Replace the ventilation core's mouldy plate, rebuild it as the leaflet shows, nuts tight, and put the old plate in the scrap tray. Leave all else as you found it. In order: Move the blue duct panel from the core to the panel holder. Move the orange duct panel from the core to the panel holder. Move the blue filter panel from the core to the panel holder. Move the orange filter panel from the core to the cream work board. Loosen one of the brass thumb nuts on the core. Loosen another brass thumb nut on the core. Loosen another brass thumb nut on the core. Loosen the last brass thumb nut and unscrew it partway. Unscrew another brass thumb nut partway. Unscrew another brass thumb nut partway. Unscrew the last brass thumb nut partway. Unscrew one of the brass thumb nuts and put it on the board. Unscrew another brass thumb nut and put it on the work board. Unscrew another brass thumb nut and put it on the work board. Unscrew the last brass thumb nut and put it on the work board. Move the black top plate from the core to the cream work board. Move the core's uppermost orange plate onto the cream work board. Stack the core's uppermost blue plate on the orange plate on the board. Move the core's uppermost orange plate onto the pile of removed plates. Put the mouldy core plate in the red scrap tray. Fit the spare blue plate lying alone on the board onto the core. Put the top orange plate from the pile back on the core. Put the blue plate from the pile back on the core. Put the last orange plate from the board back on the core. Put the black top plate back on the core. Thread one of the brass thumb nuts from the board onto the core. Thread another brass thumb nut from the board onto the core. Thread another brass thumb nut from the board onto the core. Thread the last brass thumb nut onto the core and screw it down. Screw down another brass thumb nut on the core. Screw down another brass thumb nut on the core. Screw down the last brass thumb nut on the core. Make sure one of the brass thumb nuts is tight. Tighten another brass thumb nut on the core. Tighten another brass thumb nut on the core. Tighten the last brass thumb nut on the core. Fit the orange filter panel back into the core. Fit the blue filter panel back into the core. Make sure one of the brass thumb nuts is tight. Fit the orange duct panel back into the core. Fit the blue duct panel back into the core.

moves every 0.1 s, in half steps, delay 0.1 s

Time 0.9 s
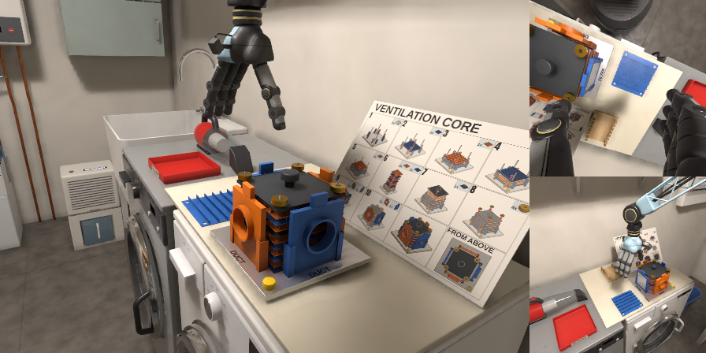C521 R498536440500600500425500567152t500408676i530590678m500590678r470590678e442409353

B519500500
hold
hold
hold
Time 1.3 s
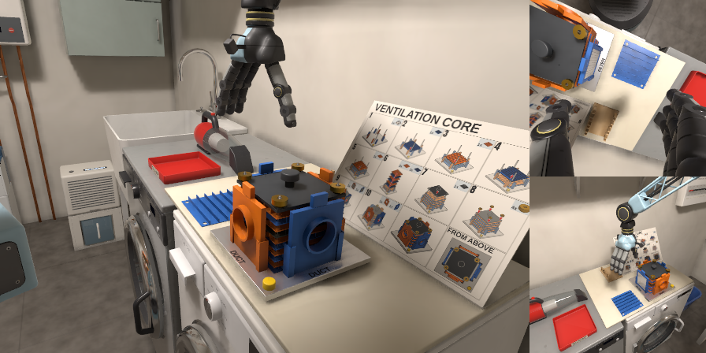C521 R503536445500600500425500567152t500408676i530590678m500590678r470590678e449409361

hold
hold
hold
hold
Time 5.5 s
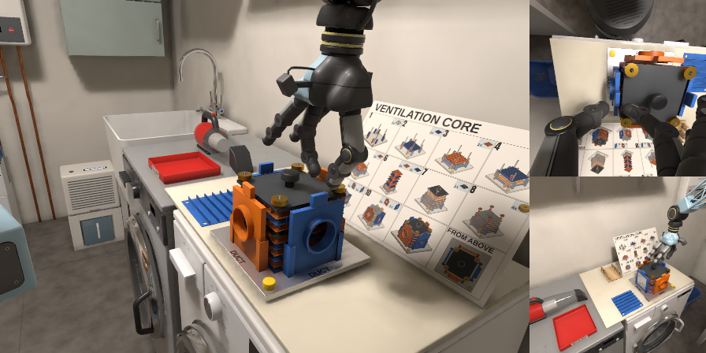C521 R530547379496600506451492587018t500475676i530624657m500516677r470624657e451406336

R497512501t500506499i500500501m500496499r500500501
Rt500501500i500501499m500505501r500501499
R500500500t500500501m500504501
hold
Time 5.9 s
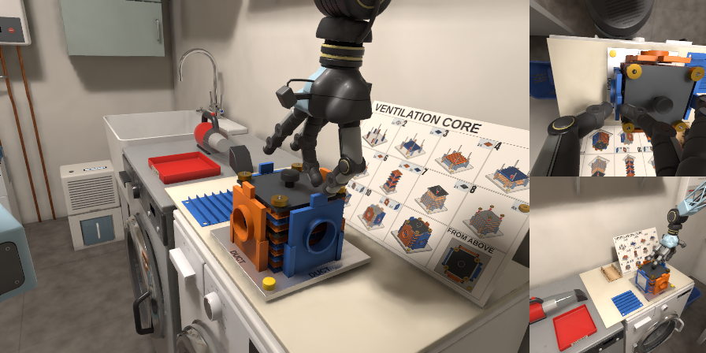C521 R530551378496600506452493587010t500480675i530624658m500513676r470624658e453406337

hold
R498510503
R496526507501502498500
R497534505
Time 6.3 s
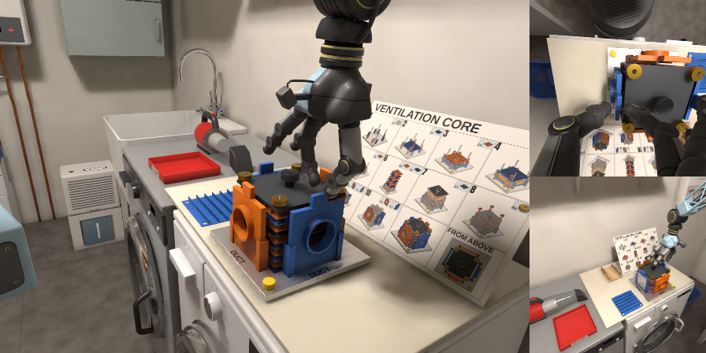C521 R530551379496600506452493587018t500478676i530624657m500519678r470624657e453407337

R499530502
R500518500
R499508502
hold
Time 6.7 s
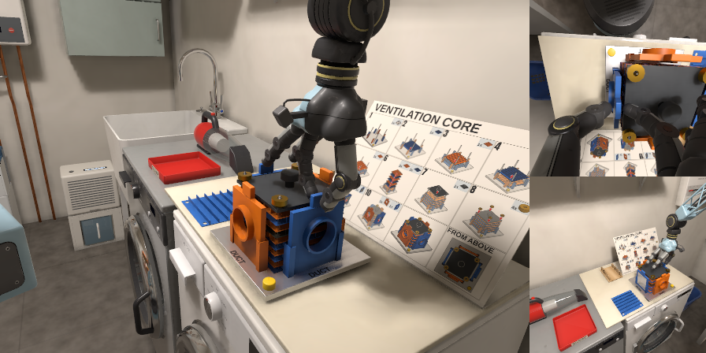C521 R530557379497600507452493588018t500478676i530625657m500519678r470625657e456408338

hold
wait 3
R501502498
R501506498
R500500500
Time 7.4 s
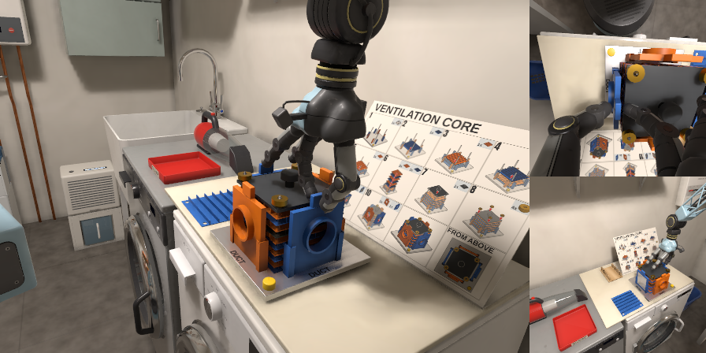C521 R529558379497600507452493588018t500478676i530625657m500520678r470625657e456408338

Rm500500501
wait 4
Rt500502500m500498500
Rt500506500m500495500
hold
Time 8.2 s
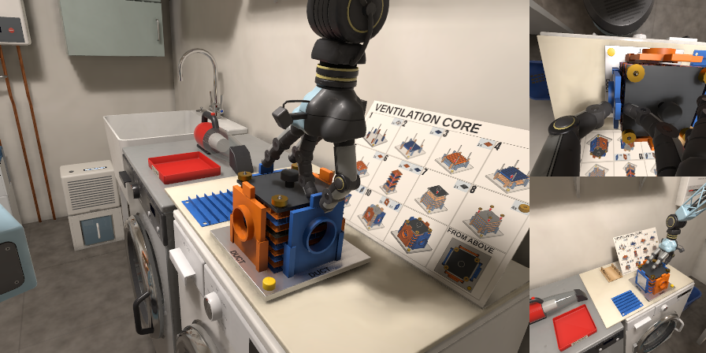C521 R529557380497600507452493588017t500479676i530625657m500519678r470625657e456408338

Rt500506500m500495500
Rt500506500m500495500
Rt500506500m500495500
Rt500504498i500500501m500494497r500500501
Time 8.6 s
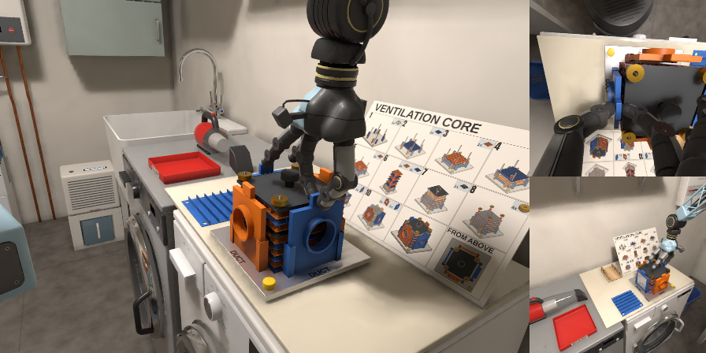C521 R529557380497600507452492588007t500485676i530625657m500515679r470625657e456408338

Rt500511494i500496504m500481491r500496504
Rt500519490i500493506m500469484r500493506
Rt500521489i500493506m500467482r500493506
Ri500492506m500467482r500492506
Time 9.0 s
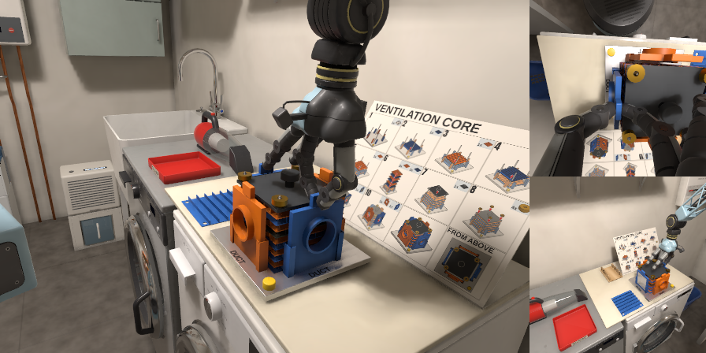C521 R529558379497600507452493588004t500486675i530620661m500513677r470620661e456408338

Ri500492506r500492506
Ri500492506r500492506
Ri500492505r500492505
Ri500492505r500492505
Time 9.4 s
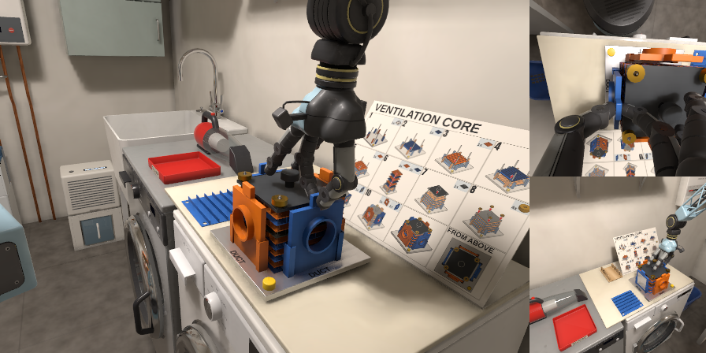C521 R529558379497600507452493588003t500486675i530611668m500513677r470611668e457408338

Ri500492505r500492505
R500496500i500492505r500492505
R500480500
R500460500
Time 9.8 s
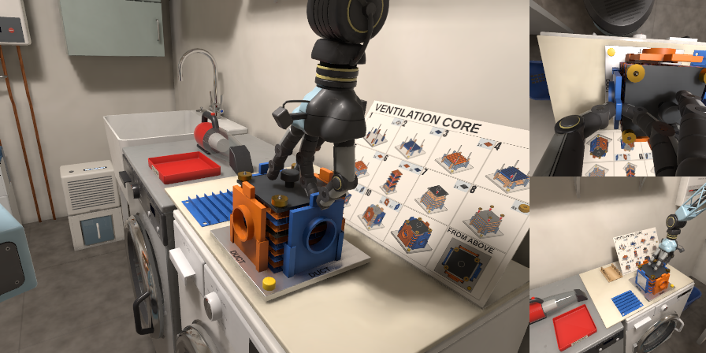C521 R529557379497600507452493588003t500486675i530601674m500513677r470601674e456408338

R500436500
R498420499
R500406500
R500402500
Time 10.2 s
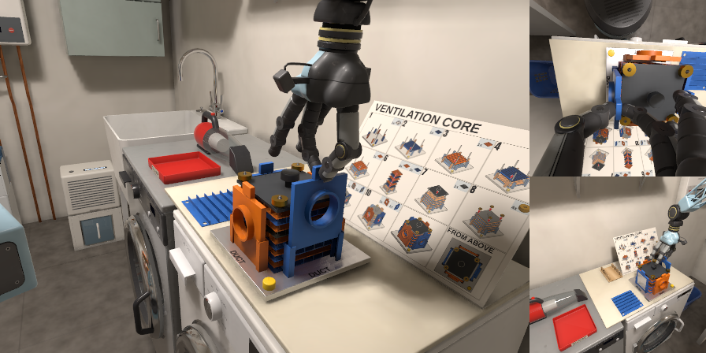C521 R529543379497600507452493588003t500486675i530599675m500513677r470599675e448405336

R498410499
R500420500
R499434502499498502500
R499446506499494502500
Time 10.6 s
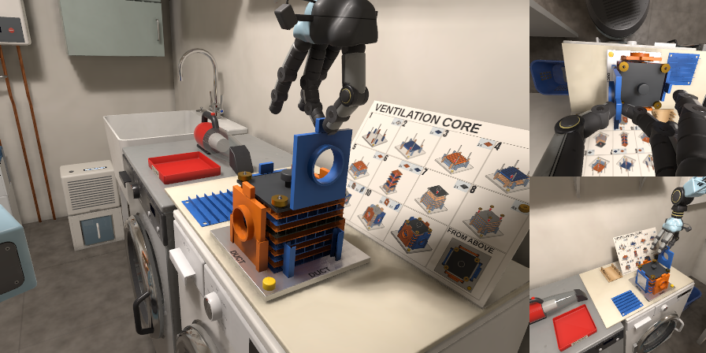C521 R529524380497600507452493587003t500486675i530599675m500513677r470599675e438401335

R494460522500488500500
R489470542500480500500
R484478567499474502500
R483484585499468502500
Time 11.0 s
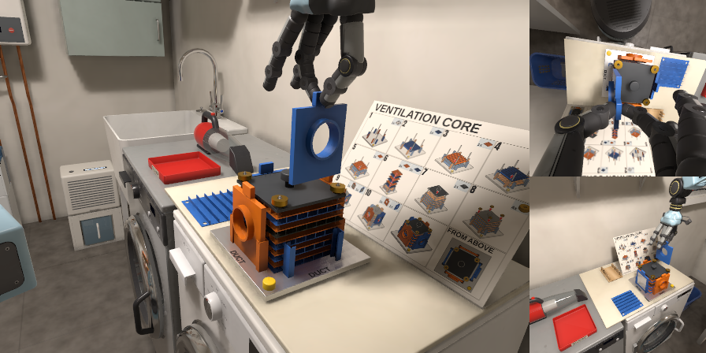C521 R527516386497600506442493581003t500487675i530599675m500513677r470599675e434400335

R484490595500464500500
R487494603500462500500
R492496606500462500500
R499498606500462500500
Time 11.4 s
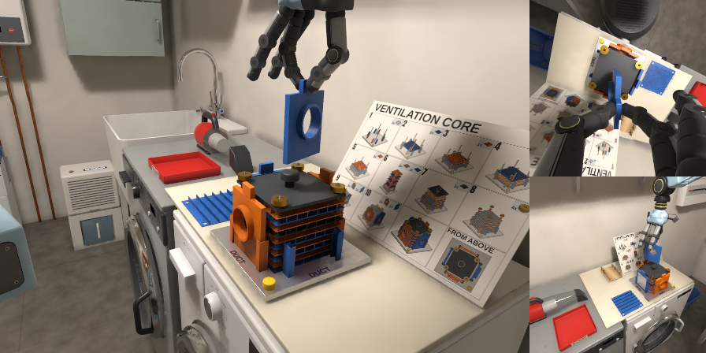C521 R524514407495600504423493563003t500487675i530599675m500513677r470599675e439402340

R506502605502462501500
R513506605503460499500
R521512604501460498500
R525516600501462498500
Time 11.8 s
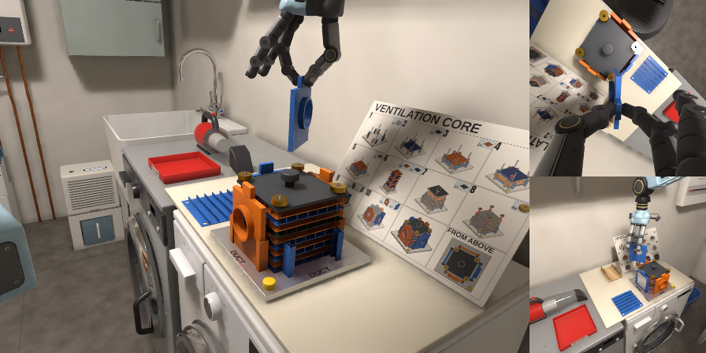C521 R526515429493600502408493538003t500487675i530599675m500513677r470599675e451407348

R532522597502462501500
R541528593503462499500
R547534590501462498500
R548536585501462498500
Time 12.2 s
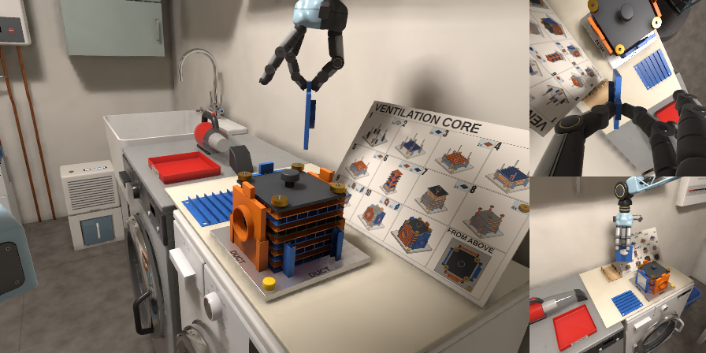C521 R533520450492600501401492510003t500487675i530599675m500513677r470599675e467419361

R554538582501462498500
R560540576501462498500
R561546570501462498500
R560550565501464498500
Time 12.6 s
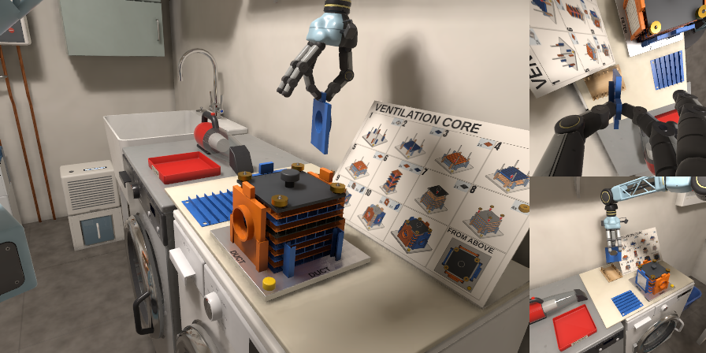C521 R545528467492600498402492481003t500487675i530599675m500513677r470599675e481436375

R554554554502466497500
R547554543502470497500
R533550531501474498500
R524546518501480498500
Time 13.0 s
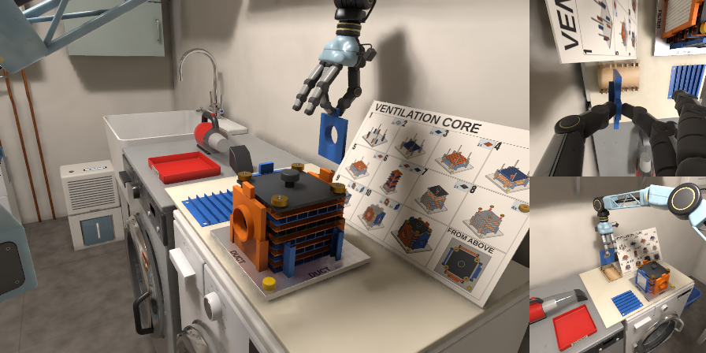C521 R556540478493600496410492458003t500487675i530599675m500513677r470599675e490456388

R513540510
R505530503
R500518500501500498500
hold
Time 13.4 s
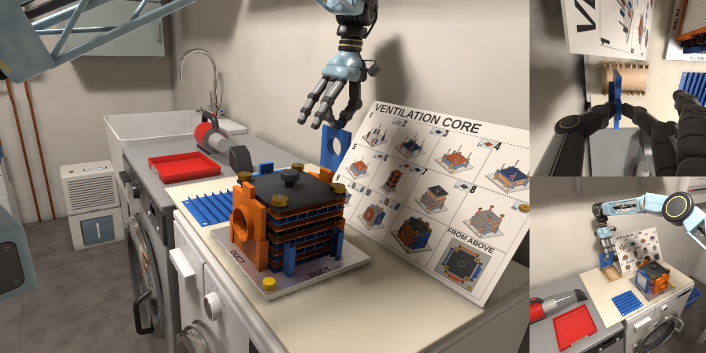C521 R558548480494600496413493452003t500487675i530599675m500513677r470599675e492464392

hold
hold
hold
R501500503501498503500
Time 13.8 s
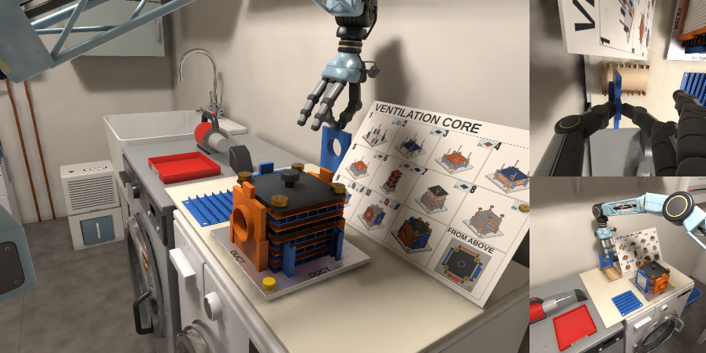C521 R558548480494600496413493452003t500487675i530599675m500513677r470599675e492463392

R501502505500498504500
R502504508500500504500
R499502509500500504500
R501504505
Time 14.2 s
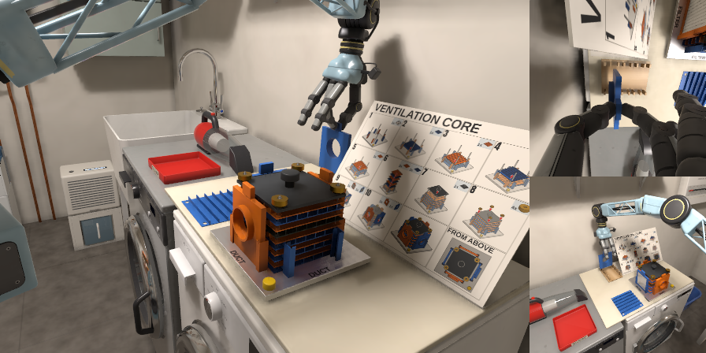C521 R558549482491600496413491451003t500487675i530599675m500513677r470599675e493466393

R501508503499500502500
R500508500
R498508499
R500510500
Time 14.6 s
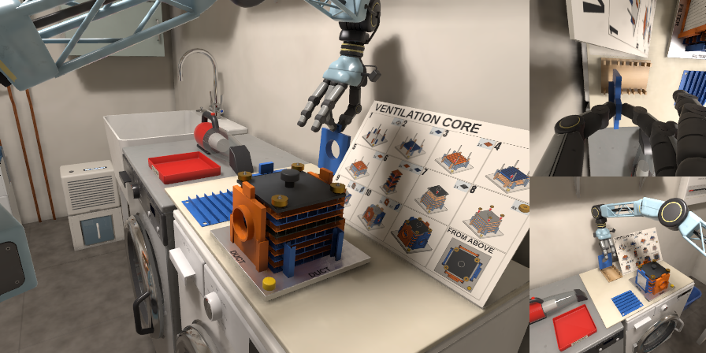C521 R558550482490599496413489451003t500487675i530599675m500513677r470599675e493469395

R500510500
R500510500
R500510500
R502510501
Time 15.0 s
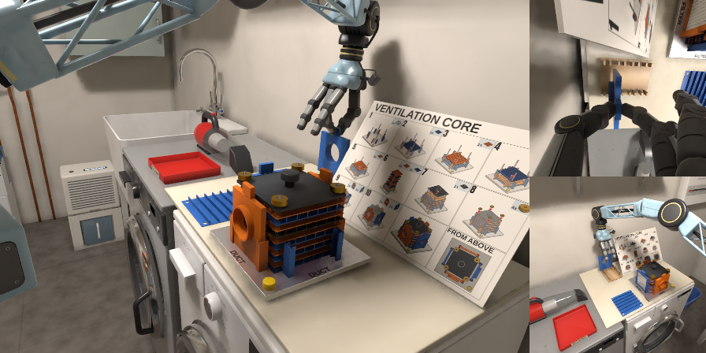C521 R558553482490599496413489451003t500487675i530599675m500513677r470599675e494470395

R502510501
R502508501
R502508501
R502510501
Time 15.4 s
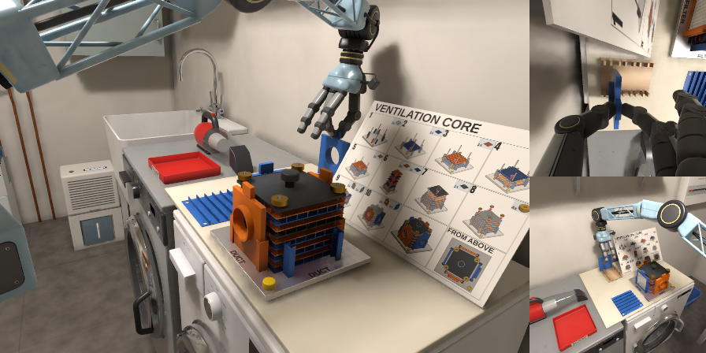C521 R559555483490599496413489451003t500487675i530599675m500513677r470599675e494471395

R502510501
R503508499
R502508501
R500510500
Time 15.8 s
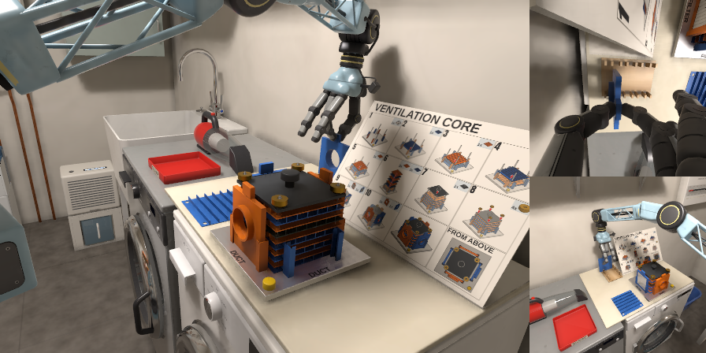C521 R559557483490599496413489451003t500487675i530599675m500513677r470599675e495472396

R500510500
R500510500
R500508500
R498506499
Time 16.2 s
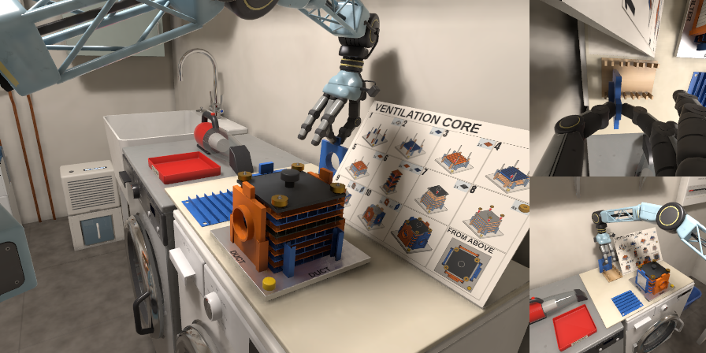C521 R559560483490599496413489451003t500487675i530599675m500513677r470599675e495473396

R500498500
hold
R500500500
hold
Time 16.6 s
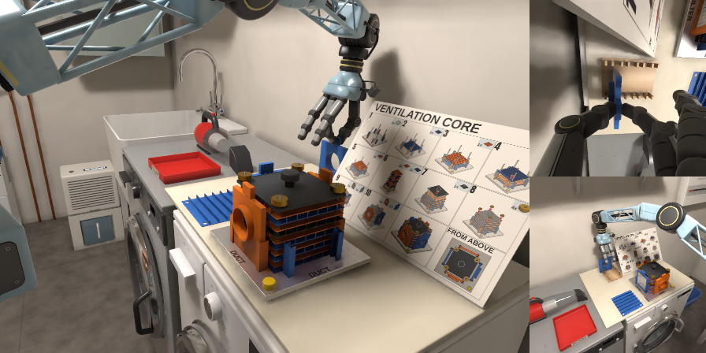C521 R559560483490599496413489451003t500487675i530599675m500513677r470599675e495473396

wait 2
Rt500514494m500476489
Rt500504498m500493497
Rt500499500m500500501
Rm500501500
hold
Rt500499500m500500499
Rt500497499m500502499
Rt500495499m500504499
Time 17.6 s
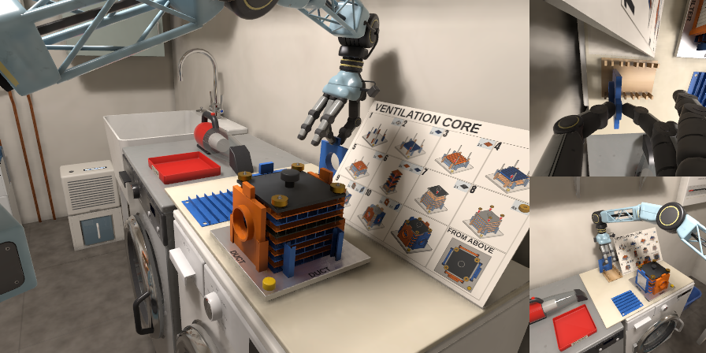C521 R559559483490599496413489451008t500485675i530599675m500516678r470599675e495473396

hold
Rt500497500i500510494m500502500r500509494
R500496500t500498501i500514491r500514491
R500478500i500515490m500500501r500516490
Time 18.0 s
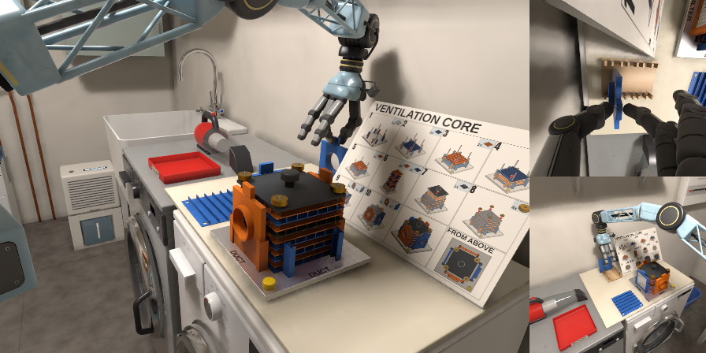C521 R559560483490599496413489451016t500480675i530601674m500519677r470601674e495473396

R498462499500502500500i500514490r500516489
R493456496500508500500t500499501i500512490r500512491
R486462492500518500500i500509493r500507494
R471470483500530500500r500504496
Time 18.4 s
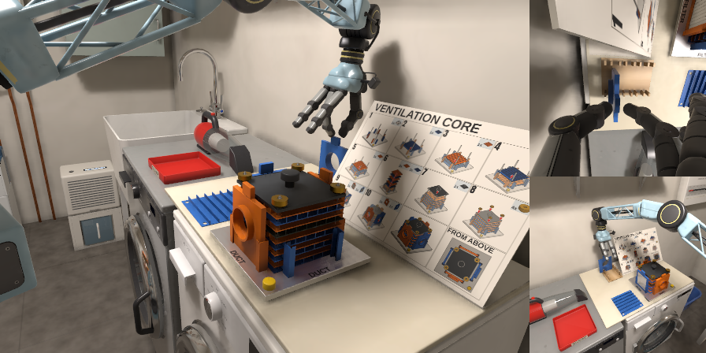C521 R559553483490599496412490454017t500479676i530619662m500519678r470620661e494470395

R455478474500542500500i500503498
R439484462500554500500r500503497
R427488455500562500500r500505496
R423490446499568502500
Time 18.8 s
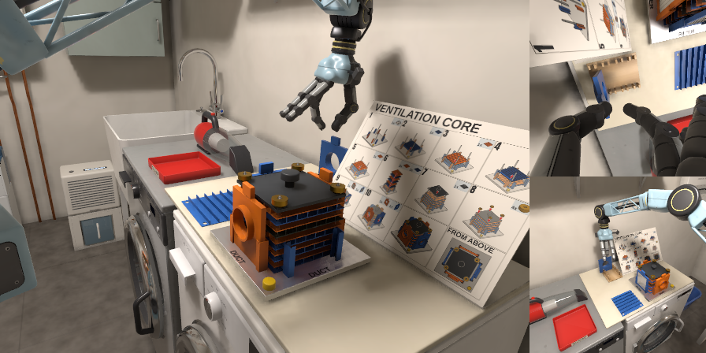C521 R550549477490600499402490482018t500478676i530624657m500519678r470621660e489454387

R418490441499572502500r500503497
R420492435499574502500
R421490429499576502500
R427492423499576502500
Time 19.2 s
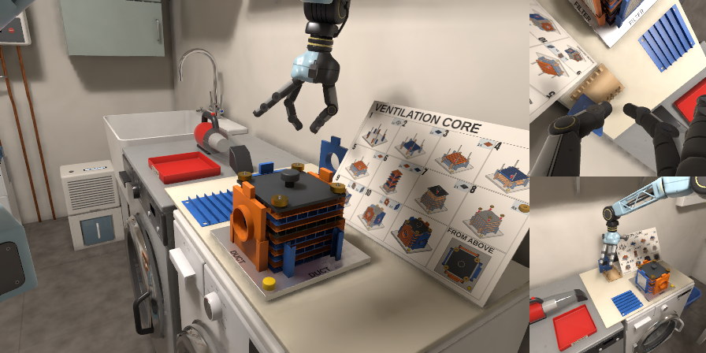C521 R533547465492600504407491534018t500478676i530625657m500519678r470625657e477433375

R430494420499576502500
R435494416499576502500
R440494412499576502500
R445496408499576502500
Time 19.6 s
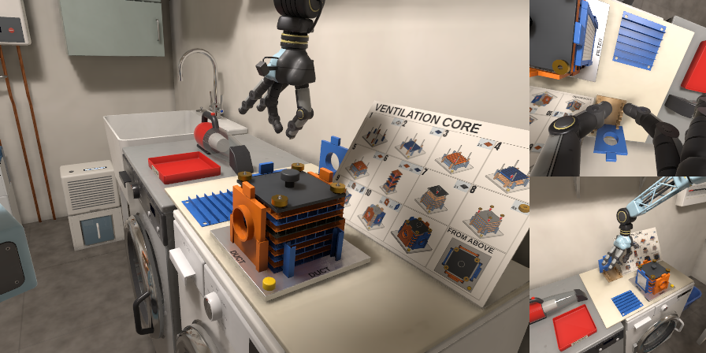C521 R518546448495600508441491580018t500478676i530625657m500519678r470625657e459416365

R450498406496576502500
R457498403496576502500
R464500403499576502500
R469500401499578502500
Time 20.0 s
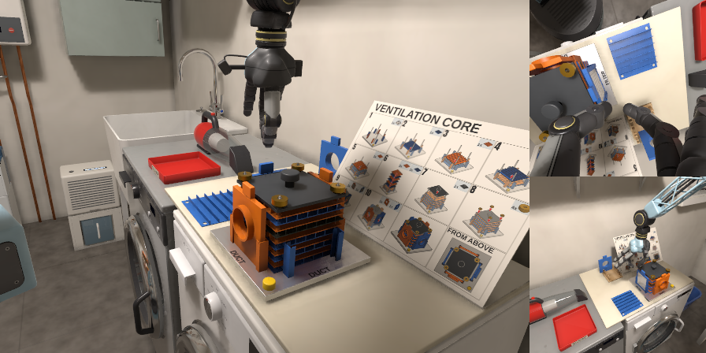C521 R507545428500600509494491599018t500478676i530625657m500519678r470625657e442406356

R475500400496576502500
R480502403496572502500
R486502409499568502500
R490504418499560502500
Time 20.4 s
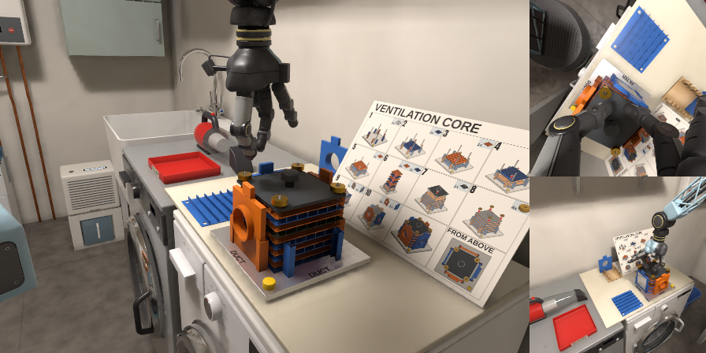C521 R502545406504600508549491587018t500478676i530625657m500519678r470625657e430400348

R494506430497552501500
R496510442497542501500
R498512455497534501500
R500518472497526501500
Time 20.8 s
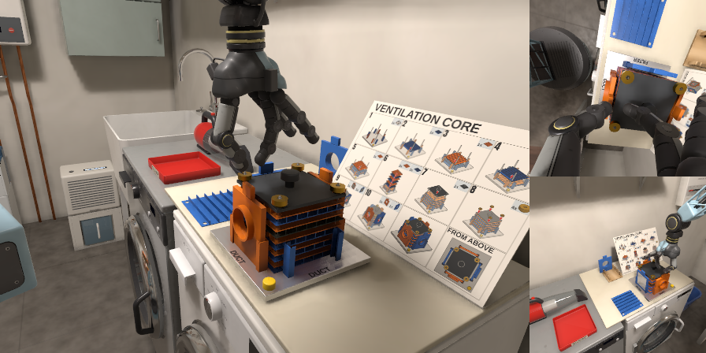C521 R500547391506600506579492560018t500478676i530625657m500519678r470625657e424398343

R502524489499516502500
R499518497500508500500
hold
hold
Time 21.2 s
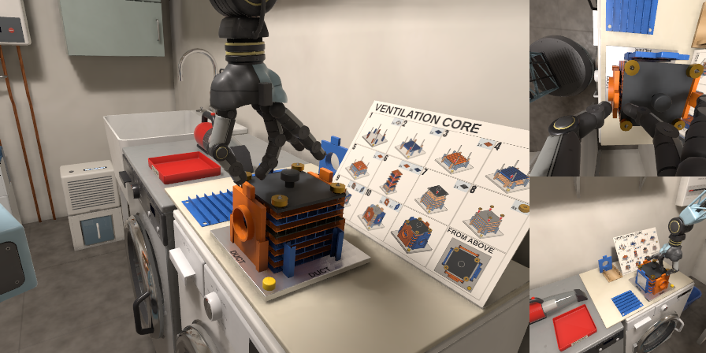C521 R500551387506600504587493549018t500478676i530625657m500519678r470625657e426399344

hold
hold
R500500500
R498508503
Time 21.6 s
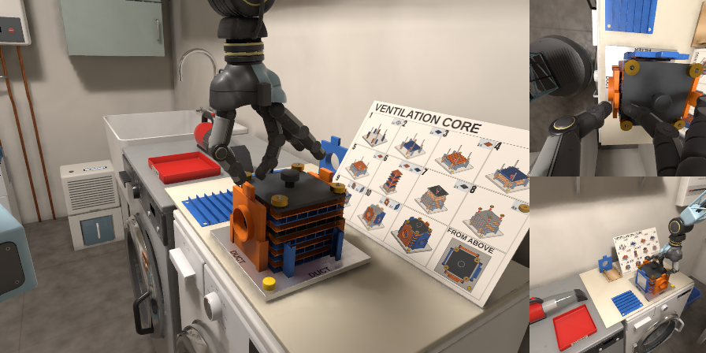C521 R500551387506600504587492548018t500478676i530625657m500519678r470625657e426398344

R495522509497500501500
R494532510
R498532508
R499522502
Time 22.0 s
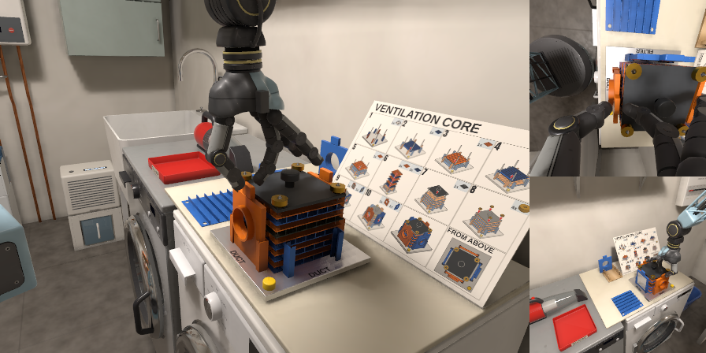C521 R499555388506600503587493549018t500478676i530625657m500519678r470625657e429399346

R498510499
hold
R500502500
hold
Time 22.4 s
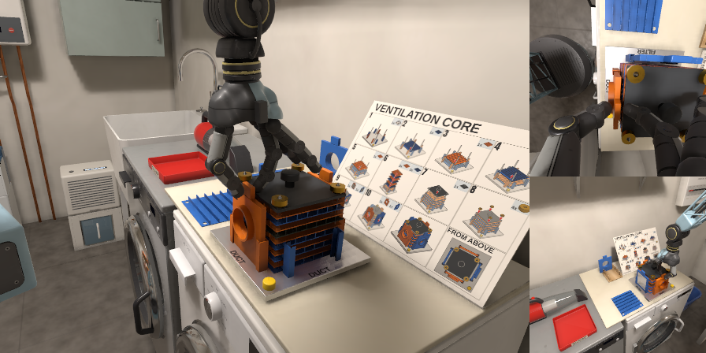C521 R499558389506600503587493549017t500478676i530625657m500519678r470625657e431400348

Rt500504500m500497500
Rt500506499m500496500
hold
Rt500505500m500495500
Rt500505500m500496500
